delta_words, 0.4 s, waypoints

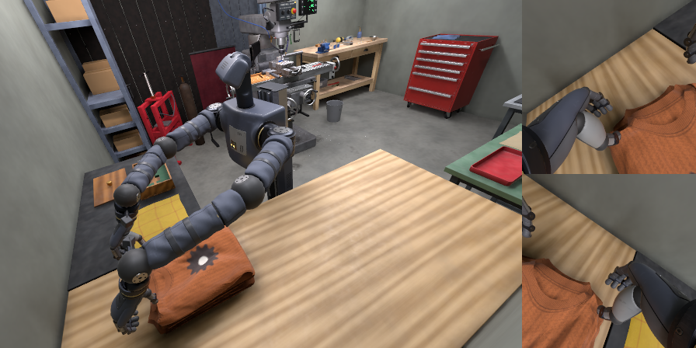R -495 656 487, 26 97 0, -85 23 -48, 44, tips 15 17 124, 21 76 126, 4 76 125, -12 77 121, -28 78 109. L -394 656 305, 14 97 22, 85 -23 48, 44, tips 15 -17 124, 21 -76 125, 4 -77 125, -12 -77 121, -27 -79 109. Base. Camera 1576, -6 59 81, 100 10 0

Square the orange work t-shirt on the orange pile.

R left 2 up 11 near 2 tipleft 1 close 1t500499500i500500500m500499500r500500500l500500500 L left 2 up 12 near 2 tipnear 1 tipleft 1 close 1t500500500i500500500m500499500r500500500l500501500 B500500500
